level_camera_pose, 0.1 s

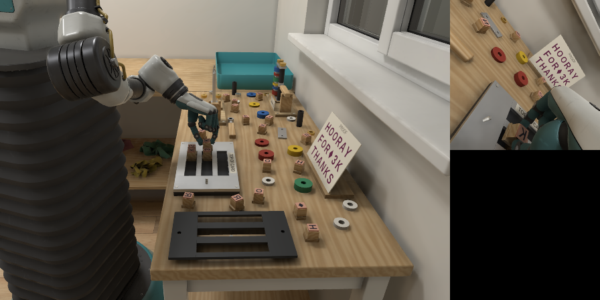R -42 413 845, 13 96 -25, 99 -12 4, 8, tips 15 30 124, 15 62 125, 7 45 63, -10 43 56, -22 42 51. Base. Camera 473, 1 46 89, 100 -2 0
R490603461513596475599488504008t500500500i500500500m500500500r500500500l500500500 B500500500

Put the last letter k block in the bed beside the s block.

R489605461513596475599488504000t501514496i502487496m500500501l501499500
